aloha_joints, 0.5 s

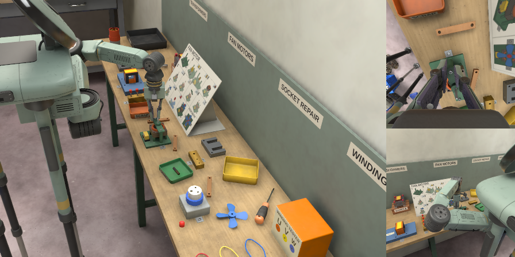R joints -93 109 70 133 63 91 62, 525 115 92, 0 0 -100, 97 -26 0, 14. Torso joints 618. Base. Camera 186 -1276 1037, 28 76 -58, 95 -32 3
[-1.628, 1.909, 1.224, 2.315, 1.092, 1.582, 1.085, 0.12, 0.618, 0.000, 0.000, 0.000]

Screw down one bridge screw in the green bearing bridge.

[-1.649, 1.922, 1.216, 2.335, 1.077, 1.570, -0.075, 0.12, 0.618, 0.000, 0.000, 0.000]
